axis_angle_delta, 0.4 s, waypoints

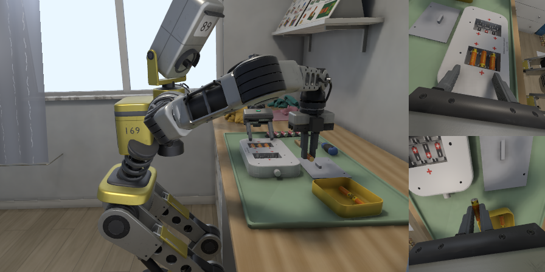R 441 -183 94, 0 1 -100, 100 7 0, 13. L 367 112 63, 0 -76 -65, -100 0 0, 70. Base. Camera 136 -999 383, 1 96 -27, 100 -2 -2

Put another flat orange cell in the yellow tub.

right position: 4.6 -9.1 -1.0; rotation: -0.16 -0.12 0.98 3.1; gripper: 0.0
left position: -0.1 0.0 -0.9; rotation: 0.99 -0.05 -0.13 1.1
base: 0.0 0.0 0.0
